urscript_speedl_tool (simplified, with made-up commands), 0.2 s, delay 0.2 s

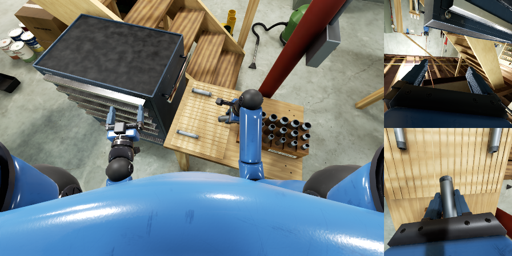R 176 682 359, -12 97 20, 12 -19 97, 32. L -244 523 308, -9 5 99, -100 0 -9, 94. Base. Head 0 66. Camera 1601, 0 91 41, 100 0 0

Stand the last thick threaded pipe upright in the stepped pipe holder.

right: speedl(in_tool([-0.122, 0.017, 0.005, -0.14, -0.93, -0.35]), a=5)
right: rq_move(197)
left: speedl(in_tool([0.000, 0.000, 0.000, 0.00, 0.00, 0.00]), a=5)
left: rq_move(0)
set_base([0.000, 0.000, 0.00])
set_head([0.00, 0.00])
